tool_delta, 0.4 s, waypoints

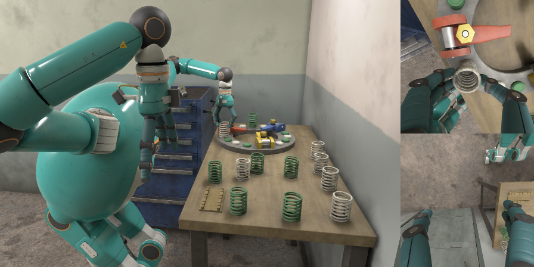R -85 218 525, 0 100 0, 17 0 98, 126, tips 0 -75 146, 12 74 147, -12 74 147. L 109 395 1344, 0 100 1, 81 1 -59, 41, tips 0 30 145, 12 -29 147, -12 -28 146. Base. Camera 1287, -1 31 95, 100 2 0

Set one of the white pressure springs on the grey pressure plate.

L500500492500500500514t500508500i500493500m500492500 B500500500
